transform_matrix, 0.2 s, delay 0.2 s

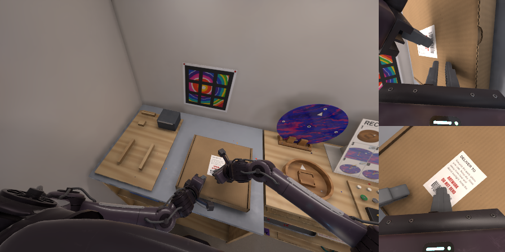R 478 -6 864, 29 38 -88, 81 -59 1, 0. L 419 48 867, 76 -21 -61, -59 16 -79, 13. Base. Head 17 49. Camera 127 24 1580, 63 20 -75, 30 -95 0
right matrix: 0.509 0.810 0.291 0.478 0.714 -0.586 0.383 -0.006 0.480 0.013 -0.877 0.864; gripper: 0.000
left matrix: -0.266 -0.592 0.761 0.419 -0.964 0.160 -0.212 0.048 0.004 -0.790 -0.613 0.867; gripper: 0.013
base: 0.000 0.000 0.000
head: 0.301 0.851

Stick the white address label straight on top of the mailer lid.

right matrix: 0.512 0.814 0.276 0.467 0.719 -0.581 0.382 -0.007 0.471 0.003 -0.882 0.886
left matrix: -0.265 -0.595 0.759 0.421 -0.964 0.163 -0.209 0.047 0.001 -0.787 -0.617 0.889; gripper: 0.014
